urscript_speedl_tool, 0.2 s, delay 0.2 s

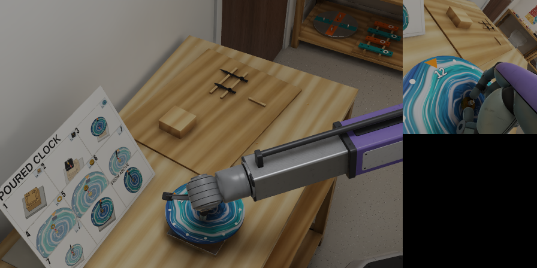R 17 1298 1044, -1 100 1, 20 -1 98, 1, tips 17 32 104, 18 64 104, 7 33 71, -8 29 65, -17 31 57. Base. Camera 1369, 0 70 71, 100 -1 0

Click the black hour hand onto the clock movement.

speedl(in_tool([0.000, 0.022, -0.070, 0.00, 0.00, 0.00]), a=5)
rq_move(234)
set_thumb([0.001, 0.008, -0.007])
set_index([0.000, 0.000, 0.000])
set_middle([0.000, 0.000, 0.000])
set_ring([-0.005, 0.005, 0.033])
set_little([-0.001, 0.002, 0.014])
set_base([0.000, 0.000, 0.00])
